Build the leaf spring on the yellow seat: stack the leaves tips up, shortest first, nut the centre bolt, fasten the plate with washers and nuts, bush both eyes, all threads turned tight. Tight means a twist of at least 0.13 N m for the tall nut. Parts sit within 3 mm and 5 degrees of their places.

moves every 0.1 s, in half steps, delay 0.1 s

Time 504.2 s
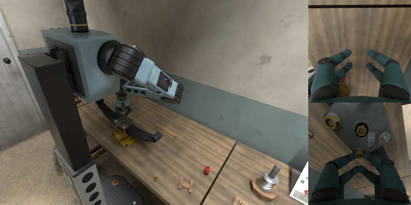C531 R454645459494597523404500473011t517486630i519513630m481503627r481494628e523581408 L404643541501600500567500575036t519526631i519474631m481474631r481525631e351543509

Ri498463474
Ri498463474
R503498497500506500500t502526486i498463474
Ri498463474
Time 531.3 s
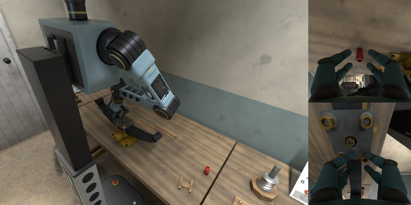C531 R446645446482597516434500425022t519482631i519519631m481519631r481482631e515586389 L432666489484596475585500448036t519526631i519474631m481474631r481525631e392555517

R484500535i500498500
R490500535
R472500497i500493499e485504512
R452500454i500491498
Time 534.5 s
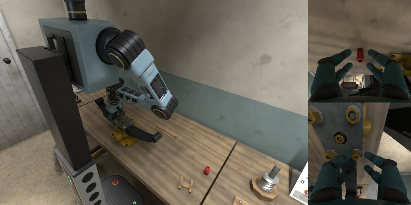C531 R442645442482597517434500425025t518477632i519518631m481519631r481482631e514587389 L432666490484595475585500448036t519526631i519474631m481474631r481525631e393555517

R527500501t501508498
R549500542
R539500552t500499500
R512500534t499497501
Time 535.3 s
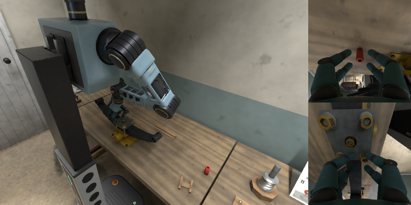C531 R446645446482597516434500425020t519482631i519519631m481519631r481482631e515586390 L432666489484596475585500448036t519526631i519474631m481474631r481525631e392555517

R484500535
R489500532i500495499
R469500498i500492498
R451500453i500490498
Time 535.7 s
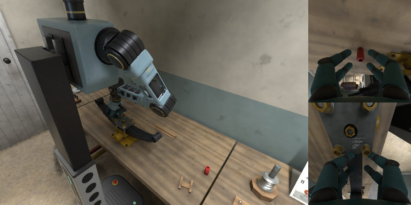C531 R443645450482597516434500425027t518482631i519525632m481519631r481482631e512586393 L431666489485596475585500448036t519526631i519474631m481474631r481525631e392555517

R462498445i500492498
R490498461i500498500
R517498482i500501500
R529500489t501503499e526488492
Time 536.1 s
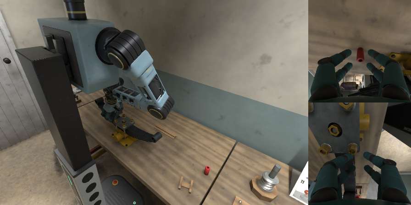C531 R437645445482597517434501425022t517478632i519516630m481519631r481482631e510588391 L431666490485596475585500448036t519526631i519474631m481474631r481525631e392555517

R532500494t502504498
R530500500t502504498i500501500
R519500500t502506498
hold
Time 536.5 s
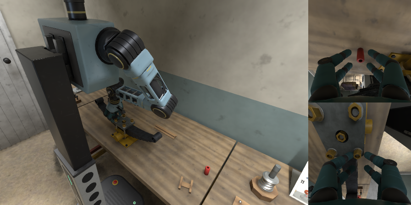C531 R441645445481597516434500425022t519480631i519518631m481519631r481482631e513587390 L432666490485595475585500448036t519526631i519474631m481474631r481525631e393555517

Rt500501500
hold
R500500500
Rt499499500
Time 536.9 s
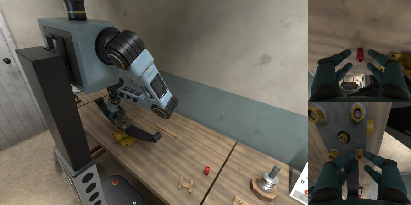C531 R442645445482597516434500425020t519483631i519518631m481519631r481482631e514586391 L431666490485596475585500448036t519526631i519474631m481474631r481525631e392555517

hold
hold
hold
hold
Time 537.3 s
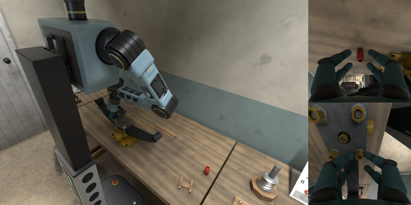C531 R443645445482597516434500425020t518482631i519518631m481519631r481482631e514586390 L432666489484596475585500448036t519526631i519474631m481474631r481525631e392555517

hold
hold
R500498500
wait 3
Ri500501500r500499500
R497500501500504500500
R497500503500508500500t500504500i500496500m500496500r500505500
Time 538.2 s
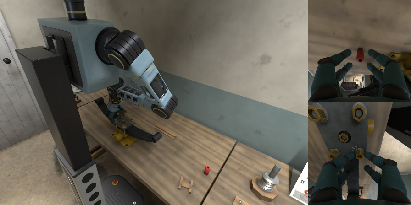C531 R442645445482597516434500425021t518482631i519518631m481519631r481482631e514586391 L432666489484596475585500448036t519526631i519474631m481474631r481525631e392555517

R495500502500506500500r500505500
Rm500496500
Rt500504500i500501500m500496500r500505500
Rt500499500i500499500m500499500r500501500
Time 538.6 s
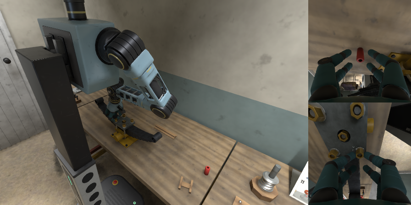C531 R442645446482597517432500427015t518485631i519516631m481515631r481486631e513587391 L432666489485596475585500448036t519526631i519474631m481474631r481525631e392555517

Rt500509496i500484493m500485493r500515493
Rt500519491i500469484m500472484r500528484
Rt500526485i500461474m500465475r500535474
Ri500463475m500472480r500528479
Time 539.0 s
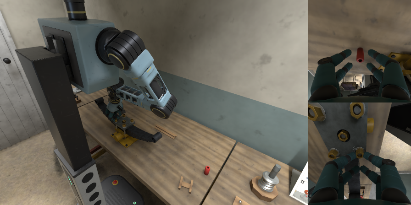C531 R442645446482597517432500427013t518486630i519515630m481508629r481493629e513587391 L432666489484596475585500448036t519526631i519474631m481474631r481525631e392555517

R501498498t500525486i500463475m500471480r500528479
Rm500472480
hold
R501498498500504500500
R503498499500516500500
R502498501500528500500
R504498501500538500500
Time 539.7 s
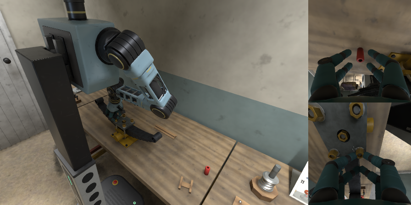C531 R442645446482597517430500428010t518487629i519514630m481505627r481496627e512587391 L432666489485596475585500448036t519526631i519474631m481474631r481525631e392555517

R504498501500544500500
R506498502500546500500
R504498501501546498500
R504498499501546498500
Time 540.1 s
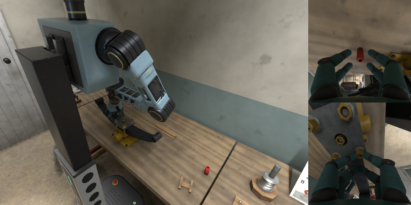C531 R443645447485597520418499443010t518487629i519514630m481505627r481496627e510589388 L432666489484596475585500448036t519526631i519474631m481474631r481525631e392555517

R504498499501546498500
R504498499500546500500
R504498499500546500500
R504498499500546500500
